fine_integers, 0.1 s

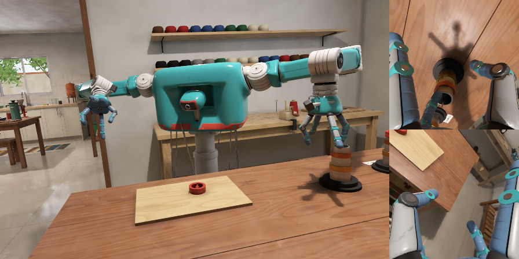R 459 -245 216, 70 41 -58, 51 -86 1, 69, tips 0 -42 123, 96 0 109, 0 41 123, -94 0 111. L 404 477 141, 3 1 -100, 22 -98 0, 67, tips 0 41 123, 92 0 112, 0 -40 123, -92 0 112. Base. Camera 1135 363 319, -92 -34 -18, -33 94 -7
45947,-24491,21594,-25095,-7021,-12896,6941,0,-4160,12301,9593,0,10887,0,4122,12307,-9367,0,11081,40391,47675,14092,-31193,-3471,-500,6749,0,4081,12277,9232,0,11195,0,-4008,12273,-9233,0,11195,0,0,0

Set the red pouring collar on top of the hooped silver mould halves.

45975,-24489,21587,-25091,-7023,-12897,6949,0,-4107,12286,9608,0,10875,0,4126,12287,-9675,0,10781,43505,43317,13312,-31339,-1971,-491,6749,0,4102,12279,9432,0,10995,0,-4041,12277,-9433,0,10995,-8,2,1
